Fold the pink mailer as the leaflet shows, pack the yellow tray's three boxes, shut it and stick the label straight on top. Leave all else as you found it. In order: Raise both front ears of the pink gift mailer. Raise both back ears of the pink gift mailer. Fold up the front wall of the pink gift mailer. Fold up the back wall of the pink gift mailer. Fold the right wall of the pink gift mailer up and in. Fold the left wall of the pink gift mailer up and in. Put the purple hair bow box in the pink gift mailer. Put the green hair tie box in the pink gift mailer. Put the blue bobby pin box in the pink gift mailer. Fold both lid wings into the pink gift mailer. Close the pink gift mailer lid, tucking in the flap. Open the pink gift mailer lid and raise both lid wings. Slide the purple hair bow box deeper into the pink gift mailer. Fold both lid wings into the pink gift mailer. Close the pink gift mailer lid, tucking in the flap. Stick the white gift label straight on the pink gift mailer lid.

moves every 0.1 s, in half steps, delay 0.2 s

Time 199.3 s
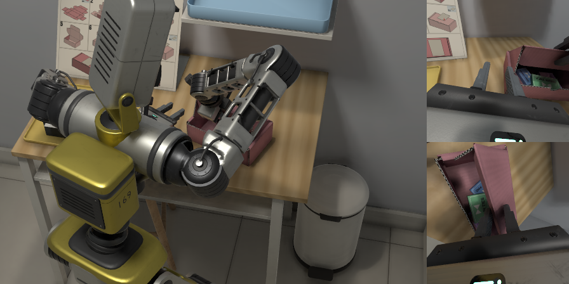C545 R503837611533580550543440568024e530747552 L463839621553524581580517443032e375810615

R496526492523500485500e495554520 L423508485527508527500e441476487
R496522494518500489509e495548516 L423508483527508525500
R496518492498500500500e506524502 L423508483527508525500
R496512490479500513506e517496487 L423508485527506525500
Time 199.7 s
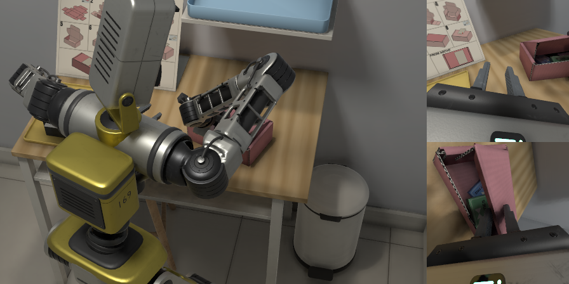C545 R502842609541566563536425556034e530757556 L446841618553518582571543444032e362804612

R496506490471500519500e521484481 L423508485527506525500
R494504492469500521506e515480483 L423508483527508527500
R494502492469502521500e515486485 L423508483527508527500e444468466
R494500492469500521507e515490485 L423506485527506525500e448468464
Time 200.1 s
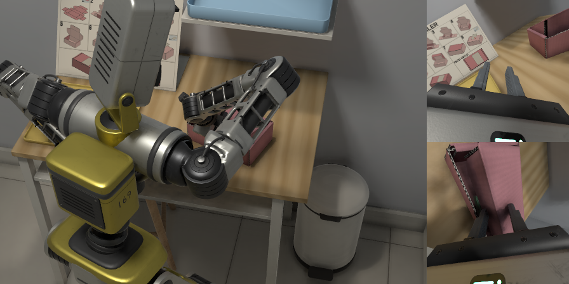C545 R501844607532581549544441568047e533755553 L429842615555513582557567452032e350797606

R494502490469500521500 L423508483527506525500e455468468
R494502490469500521507 L423508483527508525500e463468470
R491506488471500519500 L425508483527508525500
R491510486473500519508 L425508483527508525500
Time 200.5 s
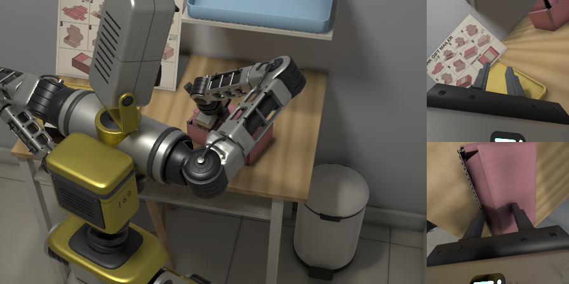C545 R500844605519594528551466579062e536754550 L413844611558507581539585465032e340790599

R491518486479500515500 L423508483527506527500
R491520488484500509500 L423508485525506527500
R494522490490500504500 L423508483525508525500
R498522494494500504500 L425508483527508523500
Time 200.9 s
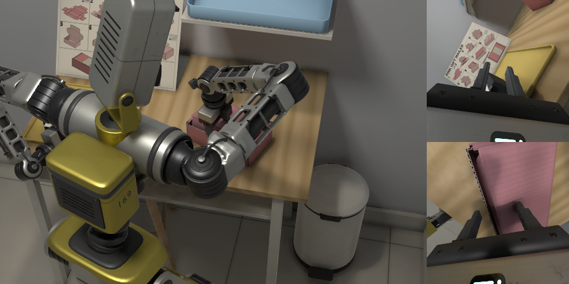C545 R498846603509599513554484583070e538758550 L396845607562503579519596481032e336784595

R500522496 L431508485525506523500
R500526496 L441508489521504521500
R500528496 L466504493513502511500e494498492
hold
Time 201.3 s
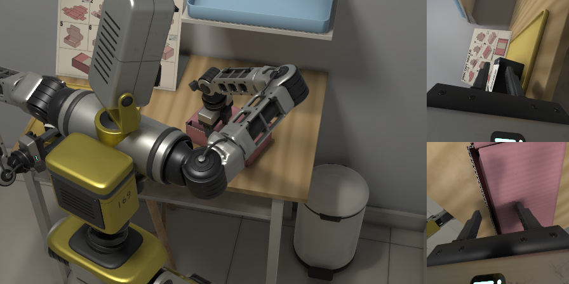C545 R498848603508599513554485583070e538759550 L381847603565500576502600498032e335783594

hold
hold
hold
hold
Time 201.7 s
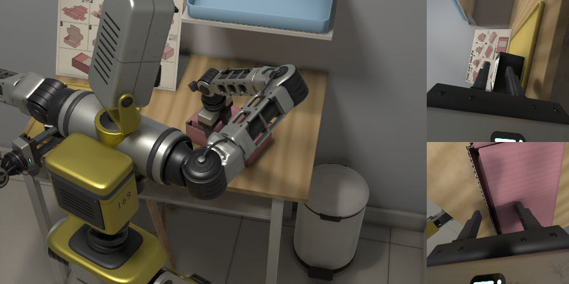C545 R498848603509599514554484583070e538759550 L379847602566500575500600500032e334783593

L502500504
hold
L502500504
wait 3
R498510496
R498494496e500492498
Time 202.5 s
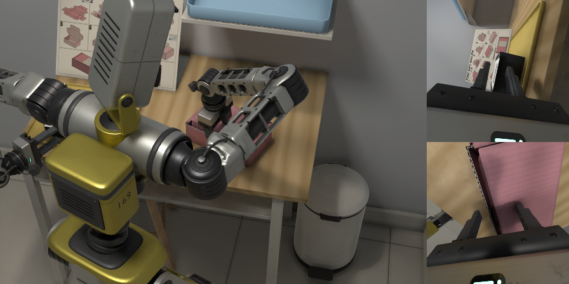C545 R498848603509599514554484583070e538759550 L380847603566499576501600500032e334783593

R498472496
R500454496
R502466498
hold
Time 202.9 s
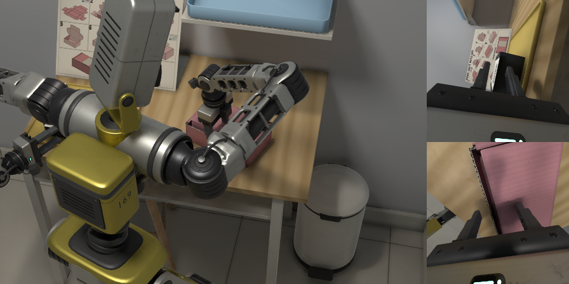C545 R498844602507599511554487583070e538757550 L380847603566500576500600500032e334783593

R500500502
hold
hold
hold
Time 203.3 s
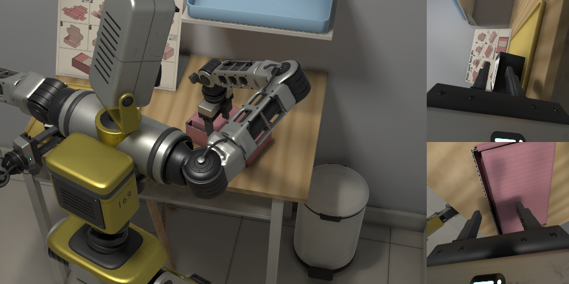C545 R498841602507599510554488583070e538755549 L380847603566500576500600500032e334783593

R504496498506514504485 L524498507490498492523
R510492496510528508500 L549494512481496483500
R514490493513534511500 L561490515477494477500
R512490493513534511500 L565490515475492475500
R512490495514534509500 L569488517473492475500
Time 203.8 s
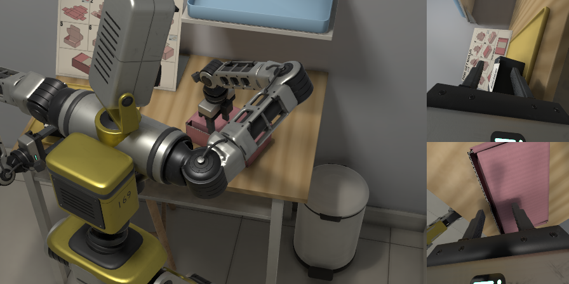C545 R499840602505599515565486575055e542754545 L387846605564501577509599491055e334783593

R512490495512534509500e519490475 L569490517473492475500
R512490495513532511500e517488475 L567490515473494475500
R512492495513532511500 L567490515473494473500
R514492493512534509500 L567490515473492473500
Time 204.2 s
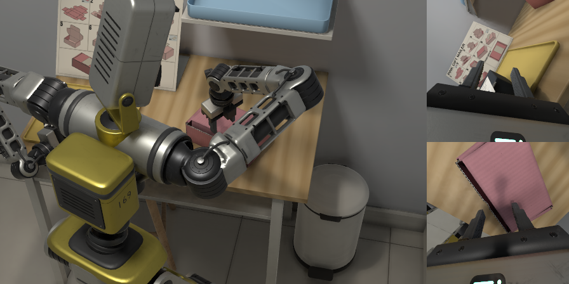C545 R502837601501597524583486554055e546752540 L401844609559505580529592473055e336785595

R516492493512534509500 L569490517473492475500
R516494493515534511500 L569490515475494475500
R516496493515534511500 L569490515475494475500
R516498493512534509500 L567492515473492475500
